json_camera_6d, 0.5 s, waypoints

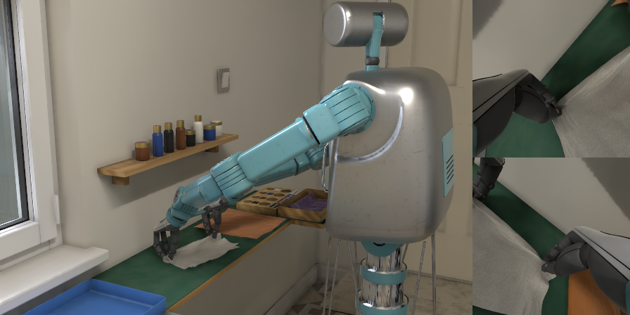R -78 250 1889, 0 98 21, -78 -13 61, 0, tips 15 39 125, 22 52 126, 4 50 126. L -210 297 1760, 1 98 21, 79 12 -61, 0, tips 15 -35 124, 21 -50 125, 4 -49 125. Base. Camera 678, -1 -98 -21
{"right": {"position": [-0.078, 0.250, 1.889], "rotation": [-0.621, 0.166, -0.766, -0.784, -0.128, 0.607], "gripper": 0.000, "thumb": [0.015, 0.039, 0.125], "index": [0.022, 0.052, 0.126], "middle": [0.004, 0.050, 0.126]}, "left": {"position": [-0.210, 0.297, 1.760], "rotation": [0.617, -0.171, 0.768, 0.787, 0.120, -0.606], "gripper": 0.000, "thumb": [0.015, -0.035, 0.124], "index": [0.021, -0.050, 0.125], "middle": [0.004, -0.049, 0.125]}, "base": [0.000, 0.000, 0.000]}

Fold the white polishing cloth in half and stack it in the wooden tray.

{"right": {"position": [-0.077, 0.234, 1.887], "rotation": [-0.590, 0.177, -0.788, -0.807, -0.121, 0.577], "gripper": 0.000, "thumb": [0.016, 0.052, 0.121], "index": [0.020, 0.042, 0.122], "middle": [0.005, 0.047, 0.124]}, "left": {"position": [-0.206, 0.280, 1.752], "rotation": [0.610, -0.165, 0.775, 0.792, 0.128, -0.597], "gripper": 0.000, "thumb": [0.016, -0.045, 0.121], "index": [0.020, -0.043, 0.123], "middle": [0.004, -0.047, 0.124]}, "base": [0.000, 0.000, 0.000]}
